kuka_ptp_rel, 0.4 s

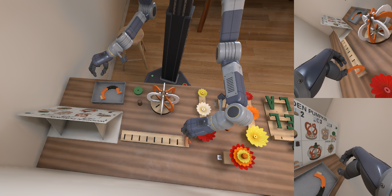R joints 37 -12 -35 102 -56 -51 66, 463 -307 180, 35 -24 -90, 58 -70 42, 21, tips 16 29 124, 23 65 126, 7 64 125, -10 41 63, -22 40 57. L joints 23 48 -15 45 48 -83 -94, 612 255 182, 17 4 -99, -23 97 -1, 14, tips 16 -33 123, 23 -62 125, 6 -62 124, -10 -40 65, -21 -39 59. Torso joints 754. Base. Camera 834 150 908, -39 -18 -90, -34 94 -4

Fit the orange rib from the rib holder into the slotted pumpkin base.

R: PTP_REL {A1 3.44, A2 15.43, A3 4.30, A4 1.88, A5 23.88, A6 -10.64, A7 -15.09}
R: SET_ring({ring_x 0.0, ring_y 0.0, ring_z 1.2})
R: SET_little({little_x -0.3, little_y 0.0, little_z 1.6})
L: PTP_REL {A1 0.11, A2 -0.17, A3 0.01, A4 0.36, A5 -0.01, A6 -0.14, A7 0.05}
L: GRIP(20.5)
L: SET_thumb({thumb_x -0.4, thumb_y 3.0, thumb_z 1.0})
L: SET_index({index_x 0.8, index_y -2.5, index_z 1.1})
L: SET_middle({middle_x 0.0, middle_y -2.3, middle_z 1.2})
L: SET_ring({ring_x 0.1, ring_y 0.0, ring_z 1.4})
